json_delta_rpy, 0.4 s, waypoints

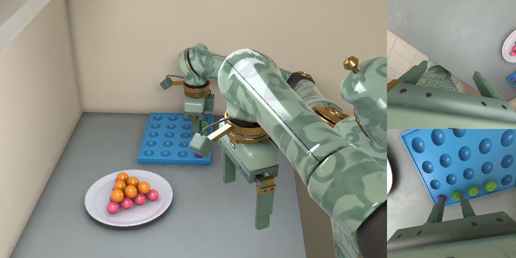R 288 -589 64, 0 -1 -100, -50 -87 0, 36. L 407 -66 282, 0 0 -100, 0 -100 0, 110. Base. Camera 704 502 813, -30 -79 -53, -93 36 -1

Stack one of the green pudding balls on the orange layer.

{"right": {"position": {"x": -12.9, "y": -5.8, "z": -2.0}, "rotation": {"roll": -0.2, "pitch": 0.4, "yaw": 4.0}}, "left": {"position": {"x": -0.2, "y": -0.1, "z": 0.0}, "rotation": {"roll": 0.0, "pitch": -0.1, "yaw": 0.0}}, "base": {"forward": -0.3, "left": -0.3, "turn_left": 0.0}}
